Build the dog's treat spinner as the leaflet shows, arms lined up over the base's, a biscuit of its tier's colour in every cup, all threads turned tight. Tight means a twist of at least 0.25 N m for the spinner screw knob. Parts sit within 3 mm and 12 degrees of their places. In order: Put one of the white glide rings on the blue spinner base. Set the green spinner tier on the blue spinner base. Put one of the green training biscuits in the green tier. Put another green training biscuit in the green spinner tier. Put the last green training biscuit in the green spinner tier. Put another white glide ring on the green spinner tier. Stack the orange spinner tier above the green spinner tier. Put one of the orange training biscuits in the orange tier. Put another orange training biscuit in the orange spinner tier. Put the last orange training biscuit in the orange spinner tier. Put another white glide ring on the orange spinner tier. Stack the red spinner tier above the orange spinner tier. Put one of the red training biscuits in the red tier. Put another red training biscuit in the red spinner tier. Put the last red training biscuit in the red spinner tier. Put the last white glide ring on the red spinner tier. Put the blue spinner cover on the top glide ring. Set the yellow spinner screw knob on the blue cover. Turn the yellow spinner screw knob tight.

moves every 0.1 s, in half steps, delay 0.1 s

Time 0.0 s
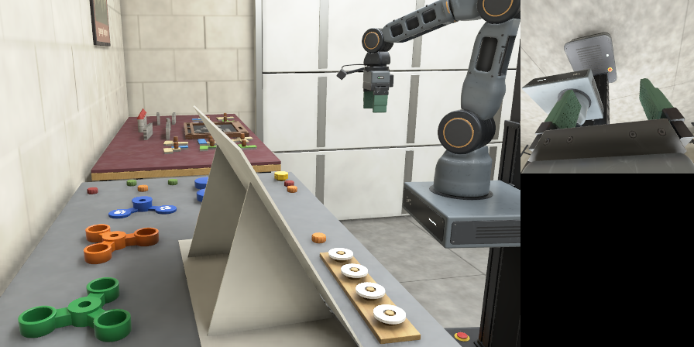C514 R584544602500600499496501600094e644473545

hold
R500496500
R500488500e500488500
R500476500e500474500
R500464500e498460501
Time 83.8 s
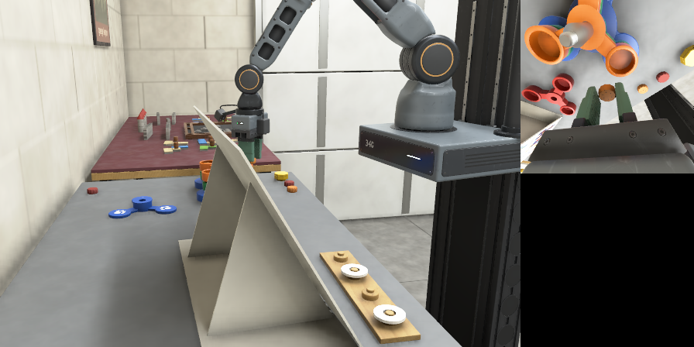C514 R492566546500600499546501589027e545450545

R486510526
hold
hold
hold
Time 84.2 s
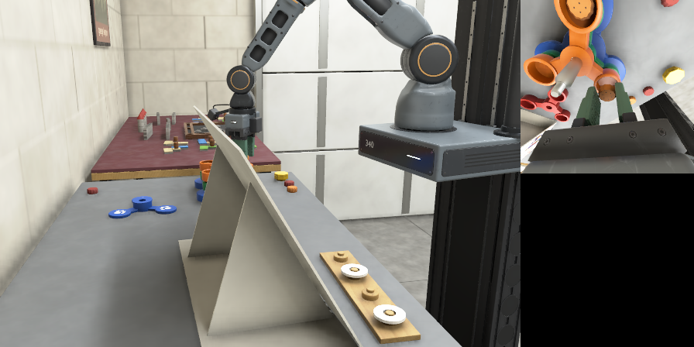C514 R489568551501600500544500590027e544452547

hold
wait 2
R498512501
R499522503
R499524503
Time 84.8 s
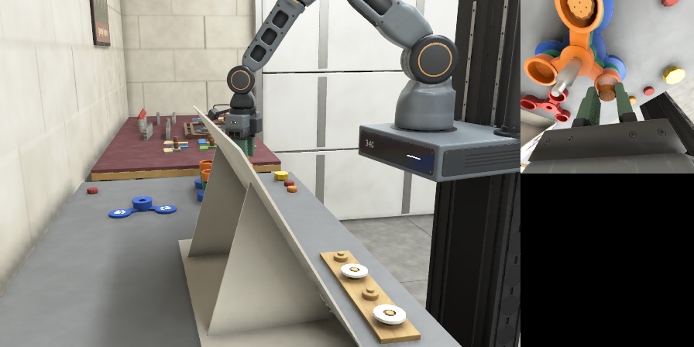C514 R489568551501600500544500590027e543453547

R500518500
R500510500
R500504500501500502503
hold
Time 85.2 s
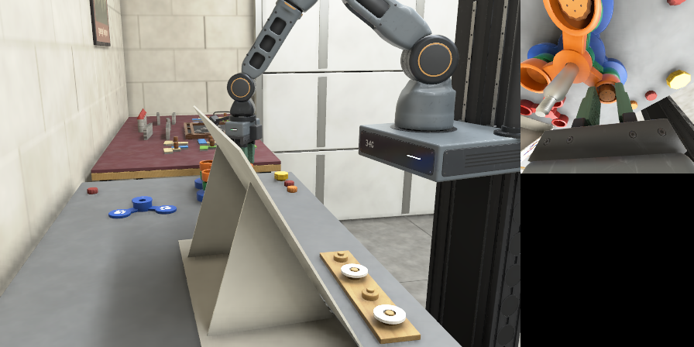C514 R489572551501600500544500590027e541455547

R500500500
hold
hold
hold
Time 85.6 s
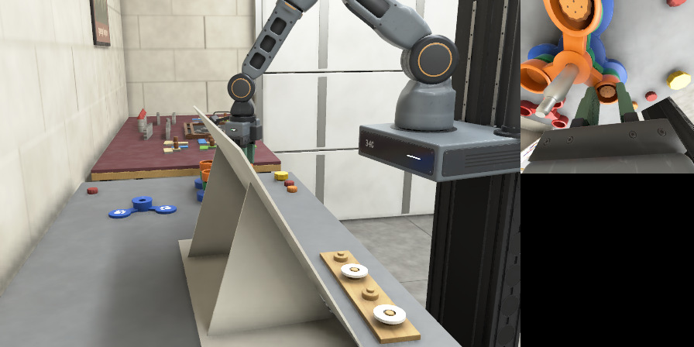C514 R489573551500600500544500590030e541455547

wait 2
R516484499498492497513
R538472498494480492500
R577486498494462485500
R607514497494446477500
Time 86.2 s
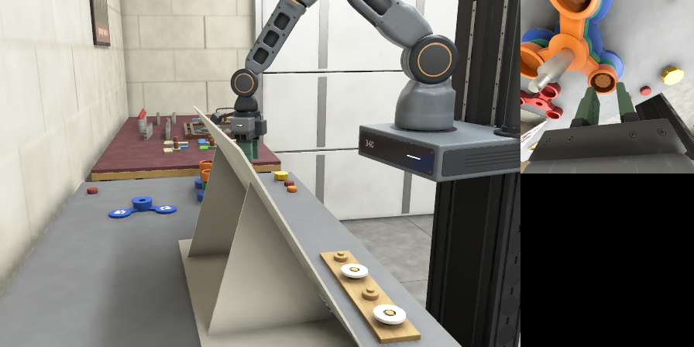C514 R497569551506600498530500595030e545451548

R620532498496438473500
R616536500497440475500
R592538500500452478500
R560534500500468486500
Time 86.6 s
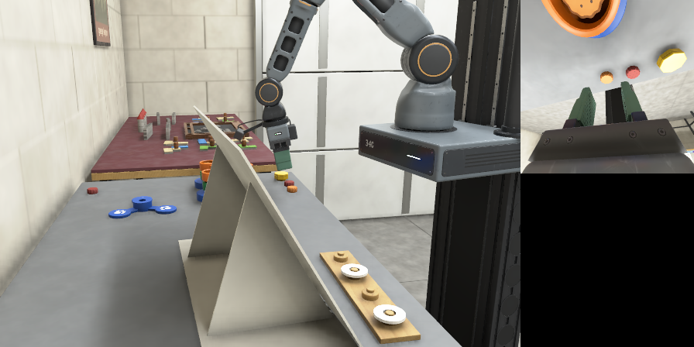C514 R518575551521598501493500600043e546450548

R529522500500484493500
hold
hold
R500502500
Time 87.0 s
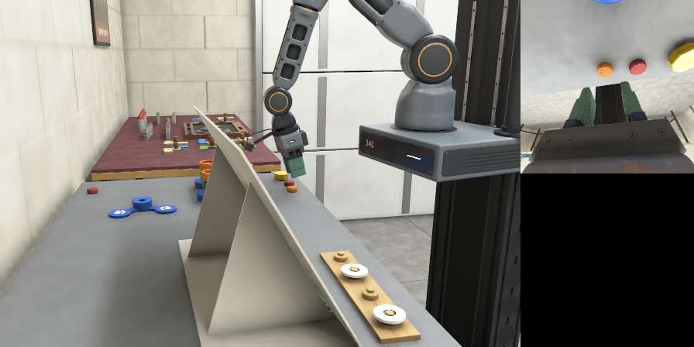C514 R524579551525597504483501599043e544452547

hold
R500500500
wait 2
R503520501502500499500
R503538501503500501500
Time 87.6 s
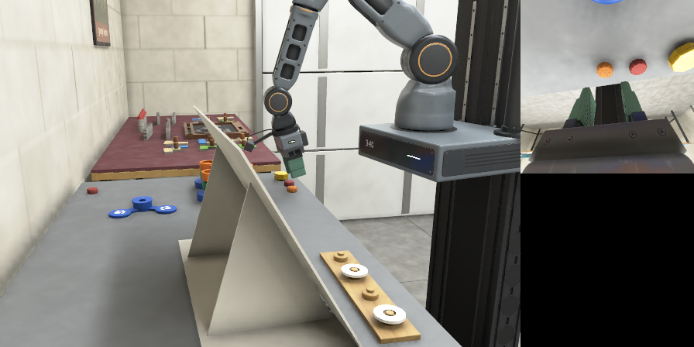C514 R524579551526597504483501599043e544452547

R503544501
R500534500
R501520502
hold
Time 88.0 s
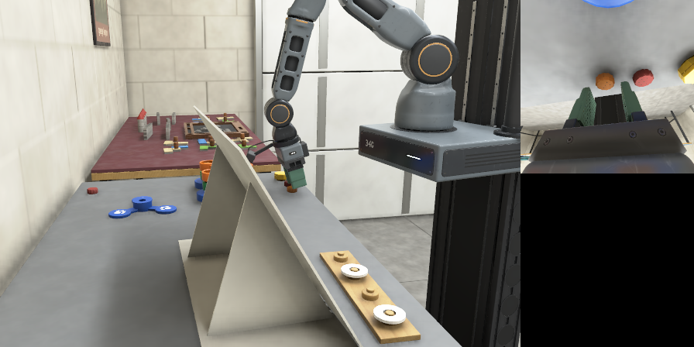C514 R524587551525597505483500599043e539458547

R500500500
R500500500500500500482
hold
R500500500
hold
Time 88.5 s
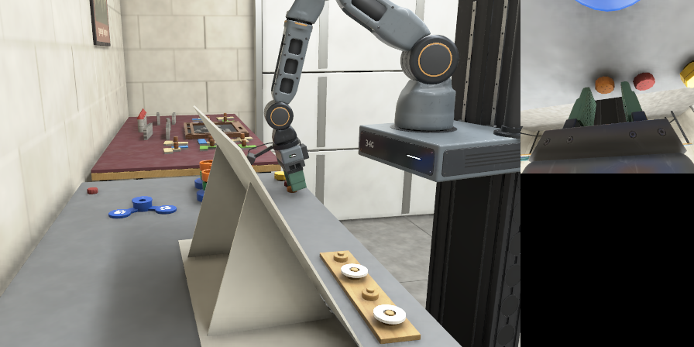C514 R524588551525597505483500599043e539458547

hold
hold
hold
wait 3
R492474498500496500500
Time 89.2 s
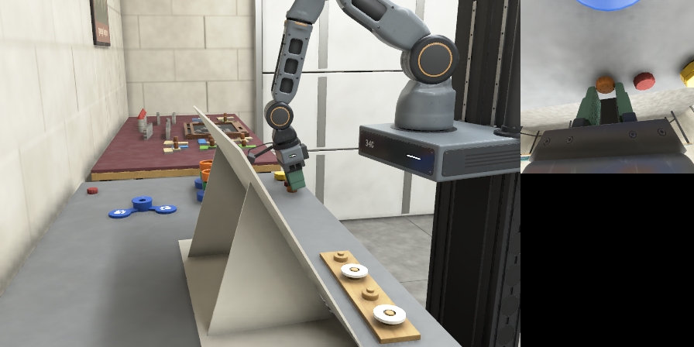C514 R524588551525597505483500599027e539458547

R479448495500490500500
R452430487500480500500
R423426480499470498500
R405426475499462498500
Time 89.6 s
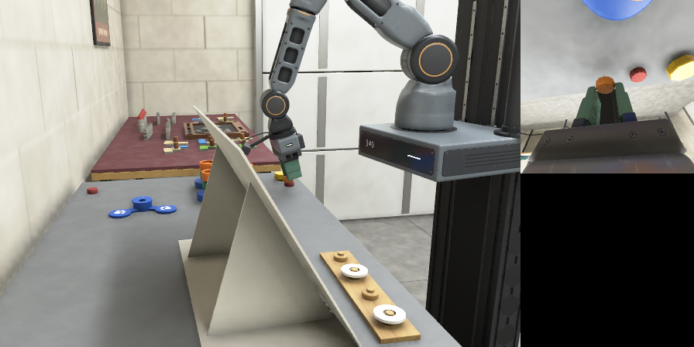C514 R518577549525597507473500596027e544452544

R400426474500460500500
R403428475500460500500
R400430474500460500500
R394438473500458500500
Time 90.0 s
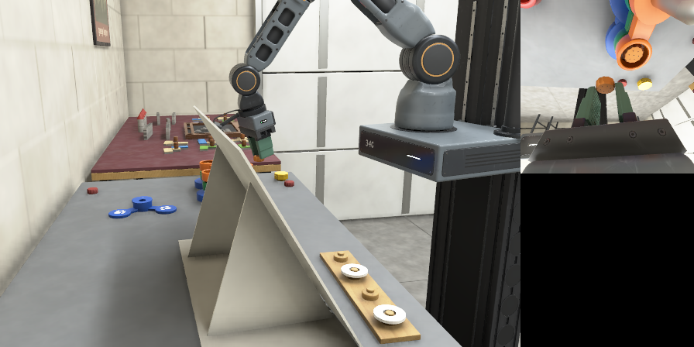C514 R500563544523597513450500587027e545451541

R394454473500458500500
R401498476500460500500
R415542478500466500500
R449566486501480502500
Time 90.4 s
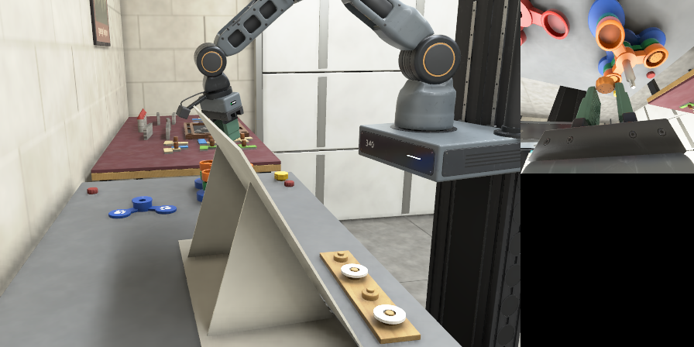C514 R478555539518597518427501568027e539458537

R481560496501492502500
R498536501
R500516500
hold
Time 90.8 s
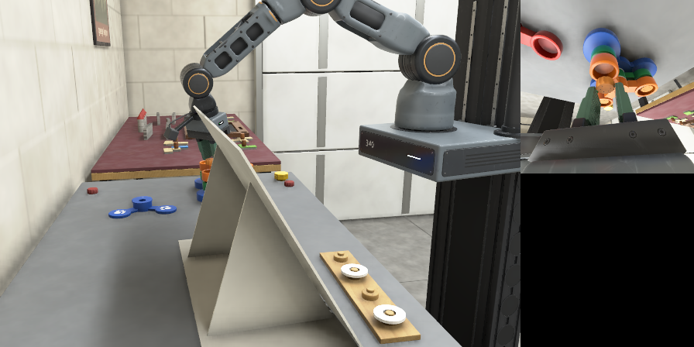C514 R472566537516597521421500561027e533468535

hold
hold
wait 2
R500512500
R500524500
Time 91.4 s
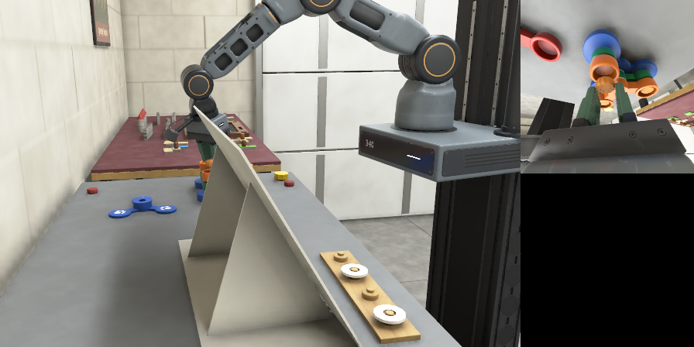C514 R472567537516597521421500561027e532469535

R500526500
R499520498
R500512500
R500504500500500500503
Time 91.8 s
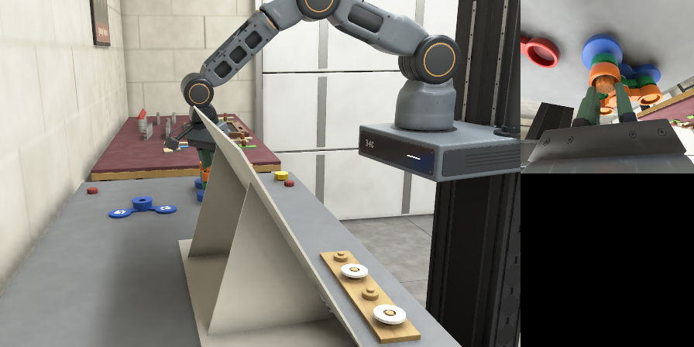C514 R472571537516597521421500561027e531471535

hold
hold
hold
hold
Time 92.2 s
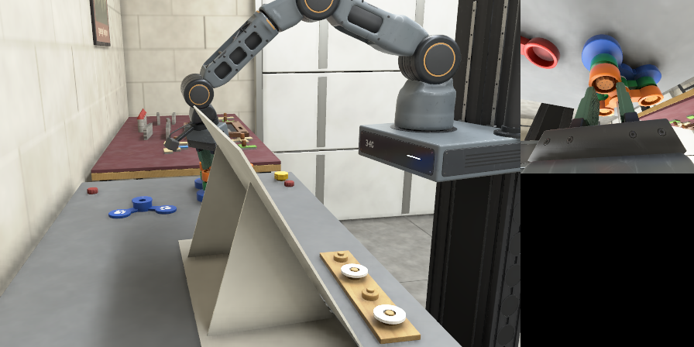C514 R472571537516597521421500561030e531471535

hold
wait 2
R500474500
R499442503
R500410510500504500500
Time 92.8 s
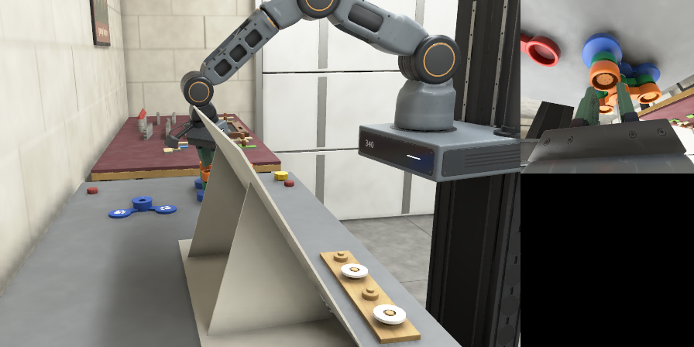C514 R471568537516597521421500561030e532470535

R499398523502510499500
R492402549505522497500
R489426576507534493500
R486482592508540490500
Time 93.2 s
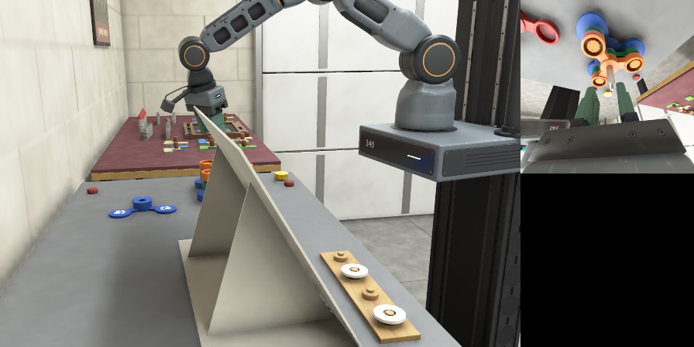C514 R470548544519596521428499569030e537461538

R486534597508540490500
R489578573504532492500
R493598543504520495500
R496592519
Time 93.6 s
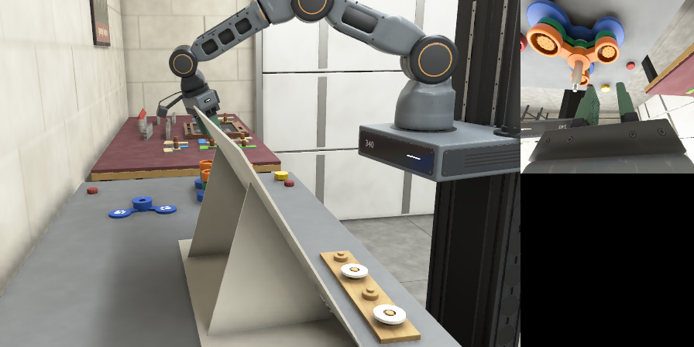C514 R468556560530594518448501585030e531471547

R497568507
R498536501
hold
hold
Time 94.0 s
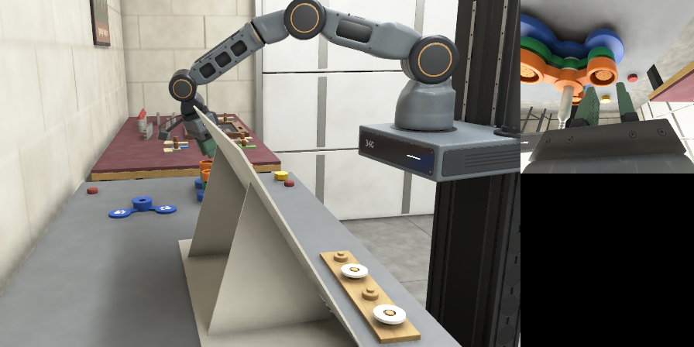C514 R467568562531593518449500586030e527481548

hold
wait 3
R494502512
R489504522
R489514522
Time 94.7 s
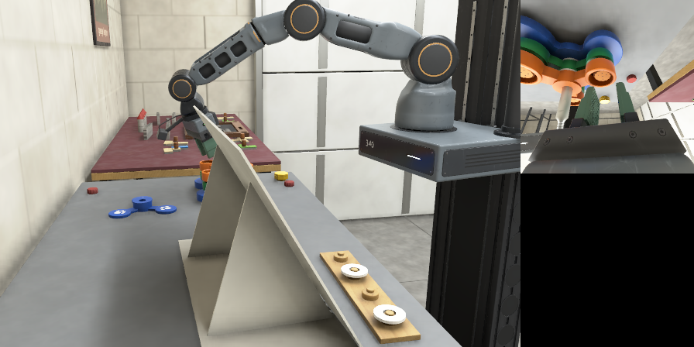C514 R467569563531593518449500586030e527482548

R491520516
R496522508
R498516504
hold
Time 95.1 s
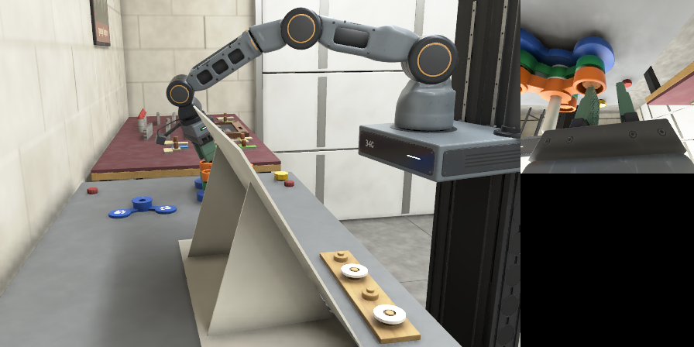C514 R465573566531593518449500586030e525488550

hold
R501500497
R504500495
hold
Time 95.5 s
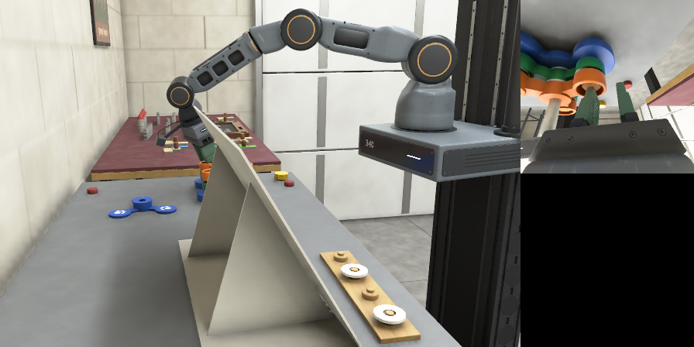C514 R465573566531593518449500586030e525488550

R502498499
R502488499
R504478495
R511478480
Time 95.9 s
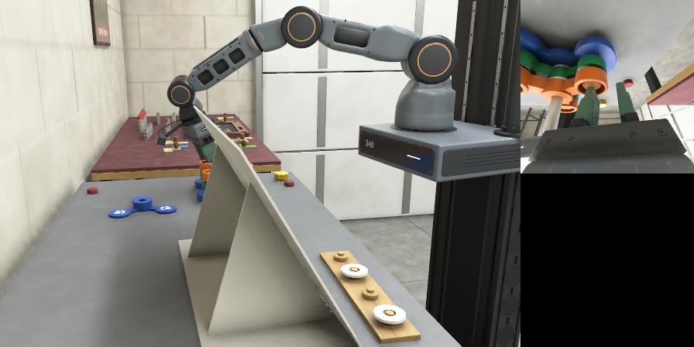C514 R466571565531593518449500586030e526485550

R517486471
R511494478
R504498492498502501500
hold
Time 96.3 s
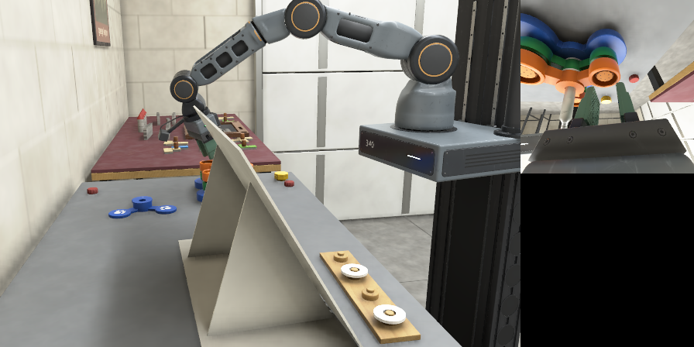C514 R468569561531593518449500586030e527481548

R501500502500500500500
hold
hold
hold
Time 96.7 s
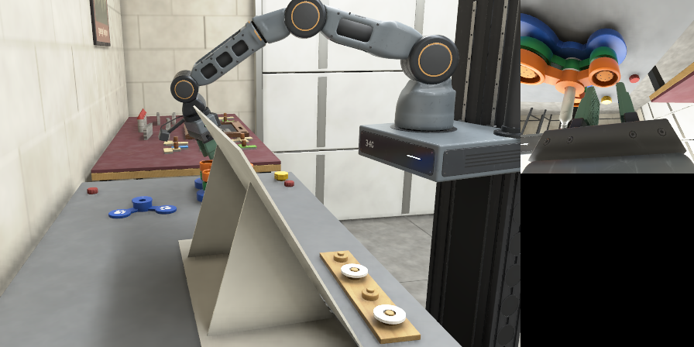C514 R468569561531593518449500586030e527480548

R500470500
R501436497
R506402491500496500500
R511386480501492497500
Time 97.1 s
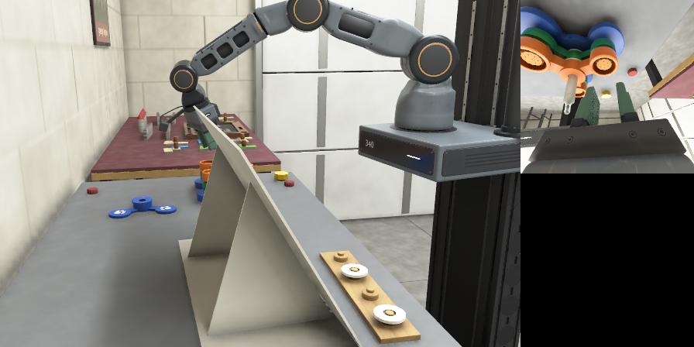C514 R469558561530593518448500586030e530473547

R518380463502486496500
R529388444504480495526
R542410423505470494500
R549434406506464491500
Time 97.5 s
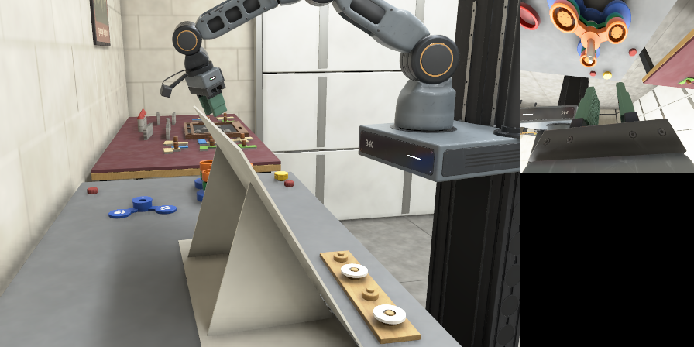C514 R473537552530592523439500579030e536462543

R552464396508460490500
R555486389509456492500
R556506387509456492500
R556518387510456493500
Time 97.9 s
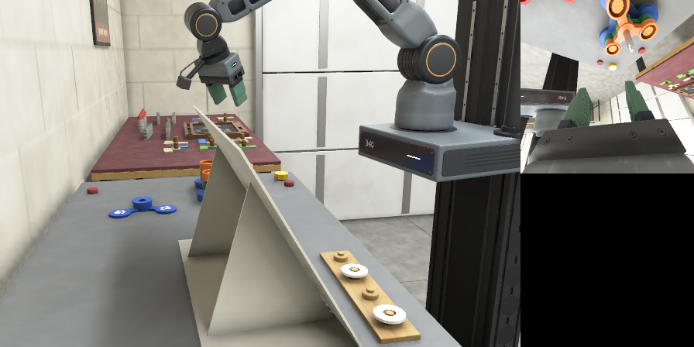C514 R484530531526589537418500558056e546451532

R555528389510456493500
R553534391509458496500
R550540393509458496500
R549546394509458496500
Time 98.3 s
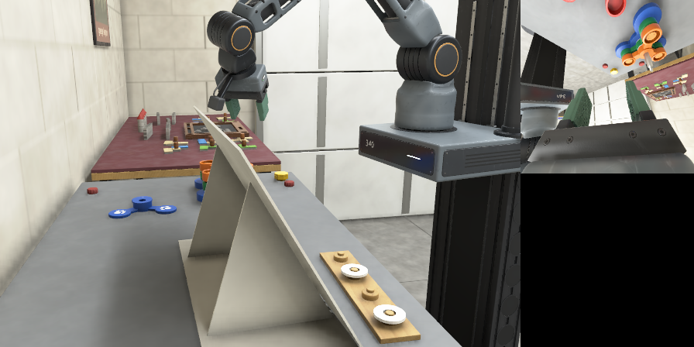C514 R497537505513584552403500526056e553450515

R550548393511460498500
R549546394509460499500
R549548394509460499500
R549548391510458500500
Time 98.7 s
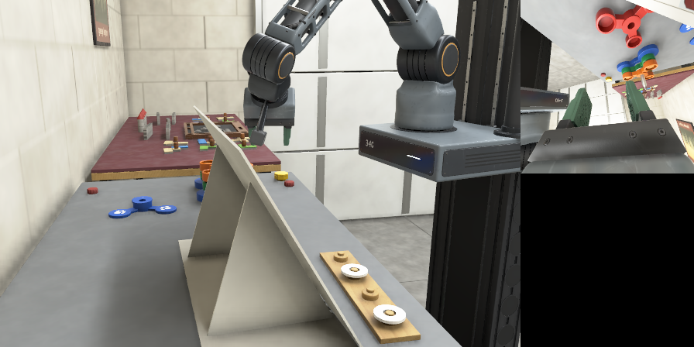C514 R506546486500581559400500500056e556454504

R551548390511458502500
R549548391509458503500
R549548391509458503500
R547546392509460503500
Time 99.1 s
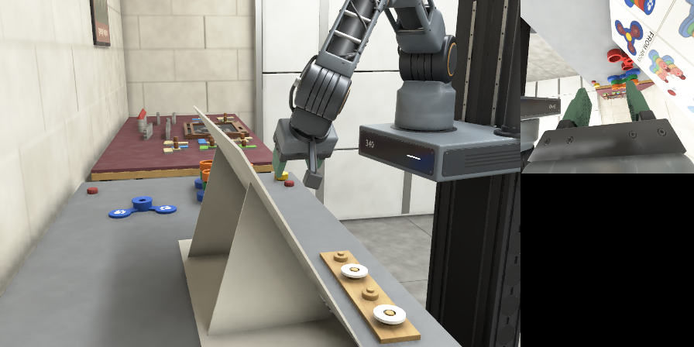C514 R517556463480575563405500470056e563463489

R549546391508460504500
R548548390508460504500
R548548390508458504500
R544548397506462505500
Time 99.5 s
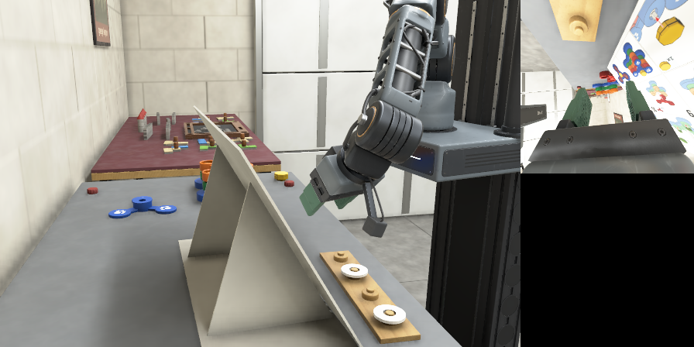C514 R529567438458570558419501441056e574482473

R534546419505470507500
R521542446503480505500
R507526475501490502500
hold
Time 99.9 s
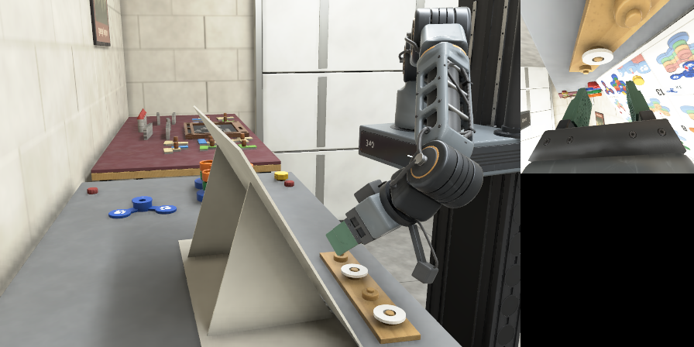C514 R535575425447567552430500429056e580496468

hold
hold
hold
R504520502
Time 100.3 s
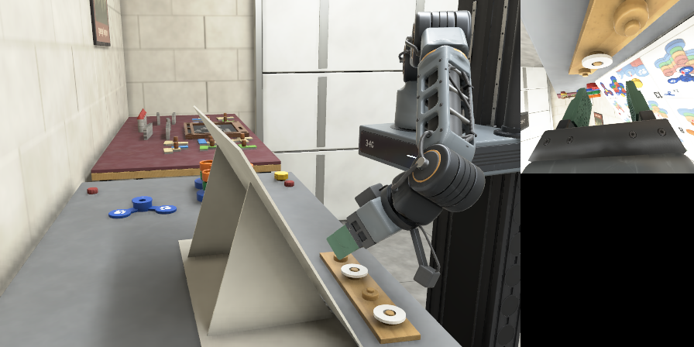C514 R534575425447567552430500429056e580495468

R507540507
R506548505500498500500
R503536501
R500522500
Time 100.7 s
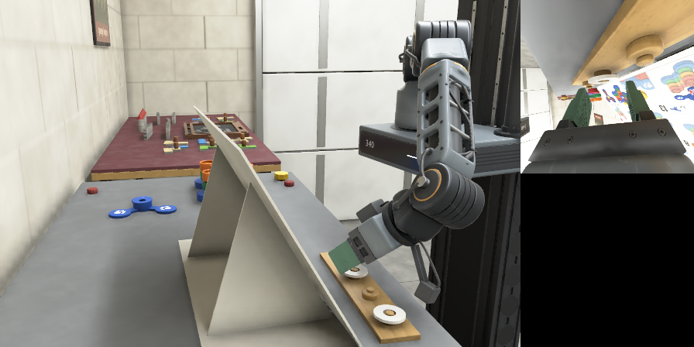C514 R535584426446567552431500428056e581501467

R500508500
hold
R500498500500500500480
hold
hold
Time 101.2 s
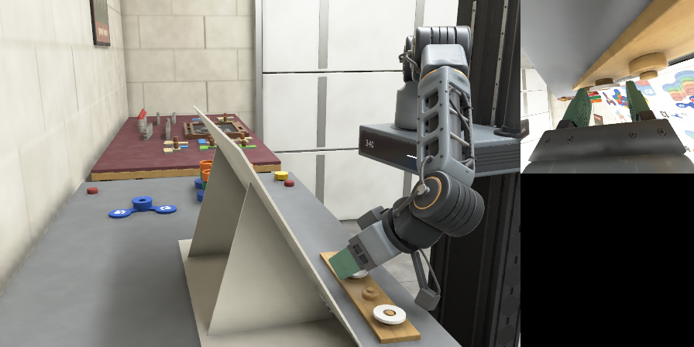C514 R535585426446567552431500428056e581502467

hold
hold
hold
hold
